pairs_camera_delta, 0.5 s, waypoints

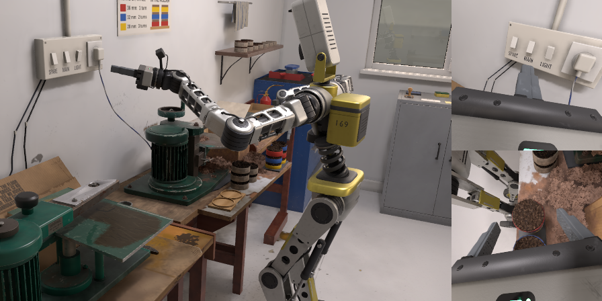R 233 -65 2227, -18 91 -37, -97 -12 20, 100. L -354 -260 1542, -97 -18 -16, -10 -31 95, 0. Base. Camera 1518, 5 -95 -30

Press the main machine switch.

R: position x=+0 y=+0 z=+0 rotation rx=+0.0 ry=-0.1 rz=+0.0 | L: position x=-59 y=-12 z=-9 rotation rx=-0.1 ry=+0.0 rz=+0.0 grip=+1 | base forward=-1 left=+0 turn_left=+0.0
